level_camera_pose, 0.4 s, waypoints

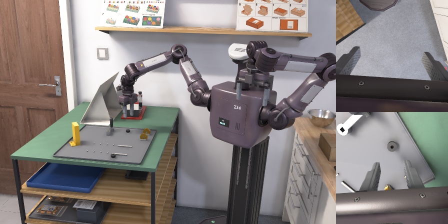R -223 659 1854, -1 100 1, 64 0 77, 41. L 353 396 1322, -1 100 1, 74 1 -67, 110. Base. Camera 779, 1 33 95, 100 -2 0
R444665713499600501564500577041 L588599581499600501574501433110 B500500500

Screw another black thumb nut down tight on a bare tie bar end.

R443666715500600500564500577041 L586599582500600500574500433110 B500496499
